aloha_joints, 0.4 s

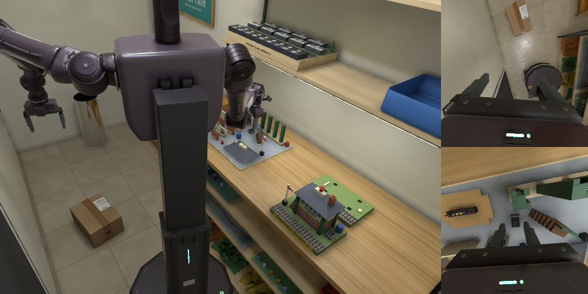R joints 19 11 31 66 18 -87 27, 470 -504 59, 0 0 -100, -98 -20 0, 39. L joints -48 121 12 95 -48 16 118, 437 462 207, 0 0 -100, 0 -100 0, 110. Torso joints 896. Base. Camera -815 142 941, 76 -28 -59, -31 -95 5
[-0.841, 2.107, 0.213, 1.667, -0.842, 0.284, 2.064, 1.00, 0.327, 0.189, 0.548, 1.154, 0.316, -1.523, 0.477, 0.35, 0.896, 0.000, 0.000, 0.000]

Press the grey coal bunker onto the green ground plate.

[-0.841, 2.107, 0.213, 1.667, -0.843, 0.285, 2.065, 1.00, 0.335, 0.188, 0.551, 1.128, 0.313, -1.503, 0.478, 0.35, 0.896, 0.000, 0.000, 0.000]
